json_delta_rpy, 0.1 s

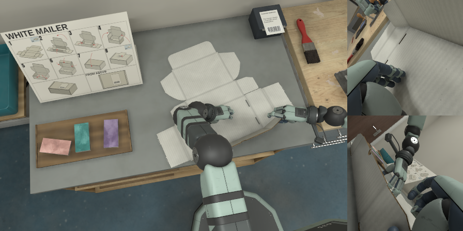R 458 -152 61, 27 52 -81, 36 72 59, 31, tips 14 9 91, 13 70 91, 5 36 62, -9 34 56. L 525 28 13, 1 -3 -100, -2 100 -3, 81, tips 14 10 102, 18 -89 104, 3 -90 105, -11 -90 102. Base. Camera 289 283 1006, 30 -9 -95, -30 -95 -1

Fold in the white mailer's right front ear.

{"right": {"position": {"x": 8.4, "y": 8.1, "z": 0.6}, "rotation": {"roll": 0.2, "pitch": -0.1, "yaw": 3.8}}, "left": {"grip": 0.90, "thumb": {"thumb_x": -1.0, "thumb_y": 0.1, "thumb_z": 0.0}}}
